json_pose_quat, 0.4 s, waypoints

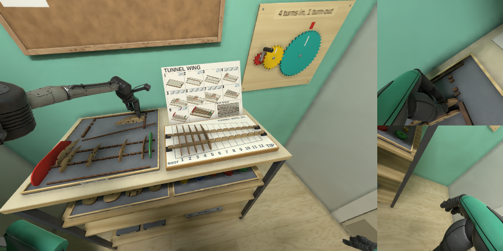R 301 -433 711, 0 0 -100, 100 0 0, 96, tips 15 -12 123, 21 106 124, 4 106 125, -13 107 122, -28 104 102. L 649 469 889, -9 -4 -99, -85 -51 10, 0, tips 15 -38 125, 16 -53 126, 6 -43 74, -10 -40 66, -22 -39 59. Base. Head 15 30. Camera 155 24 1280, 74 23 -63, 26 -96 -4
{"right": {"position": [0.301, -0.433, 0.711], "rotation": [0.002, 0.707, 0.707, 0.000], "gripper": 0.096, "thumb": [0.015, -0.012, 0.123], "index": [0.021, 0.106, 0.124], "middle": [0.004, 0.106, 0.125], "ring": [-0.013, 0.107, 0.122], "little": [-0.028, 0.104, 0.102]}, "left": {"position": [0.649, 0.469, 0.889], "rotation": [0.041, 0.870, -0.491, -0.031], "gripper": 0.000, "thumb": [0.015, -0.038, 0.125], "index": [0.016, -0.053, 0.126], "middle": [0.006, -0.043, 0.074], "ring": [-0.010, -0.040, 0.066], "little": [-0.022, -0.039, 0.059]}, "base": [0.000, 0.000, 0.000], "head": [0.270, 0.531]}

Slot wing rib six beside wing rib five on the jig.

{"right": {"position": [0.301, -0.432, 0.711]}, "left": {"position": [0.649, 0.469, 0.893], "thumb": [0.016, -0.051, 0.122], "index": [0.017, -0.045, 0.123], "middle": [0.006, -0.043, 0.069], "ring": [-0.010, -0.040, 0.061], "little": [-0.020, -0.039, 0.056]}}
